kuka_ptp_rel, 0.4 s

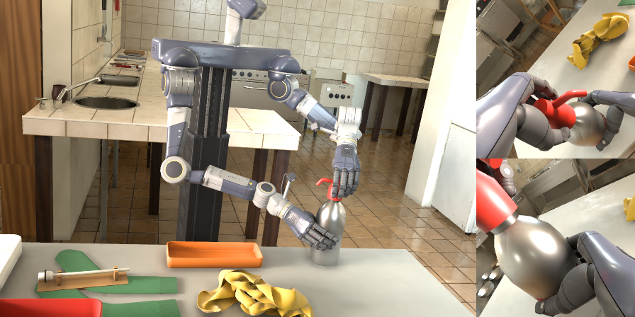R joints 7 28 -67 67 -44 -24 152, 565 140 97, 34 86 -37, 93 -37 0, 88, tips 15 -2 124, 20 104 125, 4 96 125, -13 96 122, -28 95 107. L joints 40 63 -65 90 58 -75 3, 563 138 236, 0 0 -100, -83 56 0, 39, tips 15 -19 125, 21 -74 125, 4 -73 126, -12 -67 122, -28 -69 109. Torso joints 645. Base. Camera 1572 -754 703, -84 46 -29, 44 89 11

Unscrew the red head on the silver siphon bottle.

R: PTP_REL {A1 0.04, A2 -0.04, A3 -0.02, A4 0.07, A5 -0.01, A6 -0.02, A7 -0.04}
R: GRIP(72.3)
L: PTP_REL {A1 2.90, A2 -2.51, A3 0.74, A4 3.89, A5 -1.20, A6 2.88, A7 -0.29}
L: GRIP(57.7)
L: SET_thumb({thumb_x 0.1, thumb_y 14.4, thumb_z 0.3})
L: SET_index({index_x 0.1, index_y -12.3, index_z 0.1})
L: SET_middle({middle_x 0.1, middle_y -12.1, middle_z 0.1})
L: SET_ring({ring_x 0.0, ring_y -17.1, ring_z 0.0})
L: SET_little({little_x -0.1, little_y -18.2, little_z 0.1})
